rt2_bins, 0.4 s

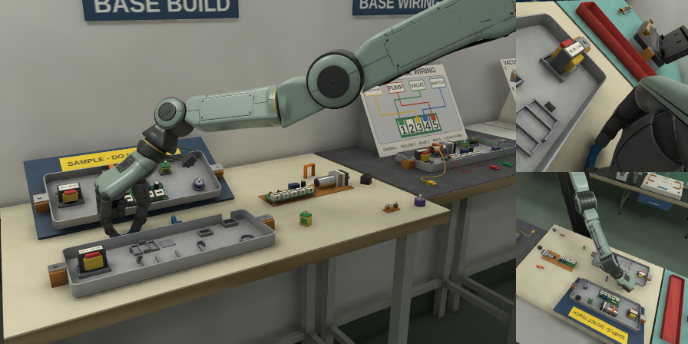R 797 338 20, 14 -1 -99, 39 92 5, 15, tips 19 30 148, 21 76 150, 8 52 86, -13 48 76. Base. Camera 45 917 439, 54 -78 -31, -83 -56 -2

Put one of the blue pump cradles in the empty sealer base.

0 126 129 144 128 126 119 254 128 128 128 128 128 128 128 128 125 128 128 126 128 128 128
